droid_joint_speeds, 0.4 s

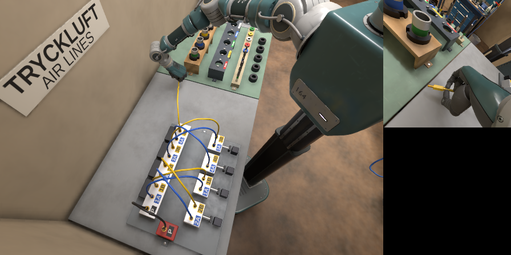R joints 10 70 -44 60 -92 84 9, 239 -571 41, 5 -10 -99, -89 45 -9, 0, tips 18 37 107, 19 53 109, 7 45 65, -10 42 57, -22 41 52. Torso joints 909. Base. Camera 476 132 821, -20 -43 -88, -92 40 2

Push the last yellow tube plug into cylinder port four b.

[-0.55, 0.65, 0.11, 0.83, 0.82, -0.35, 0.21, 1.00, 0.000, 0.007, -0.008, 0.000, -0.008, -0.008, 0.000, 0.000, -0.004, 0.001, 0.003, -0.002, -0.001, 0.001, -0.004, 0.000, 0.000, 0.000, 0.000]
